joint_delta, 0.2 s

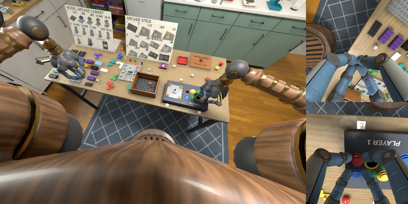R joints 80 79 -103 138 73 -89 20, 436 -320 886, 0 0 -100, 77 64 0, 38, tips 0 -28 178, 28 0 179, 0 29 178, -28 0 179. L joints 95 88 -89 126 89 -92 -79, 454 519 988, 0 0 -100, 35 94 0, 5, tips 0 12 178, 13 0 177, 0 -12 178, -11 0 178. Torso joints 295. Base. Camera 84 16 1520, 41 4 -91, 11 -99 1

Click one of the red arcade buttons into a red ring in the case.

R498502507500507497501480t500511500i488500500m500489500r511500500 L500500500500500500500495t500498499i498500500m500503499r503500498 B500500500
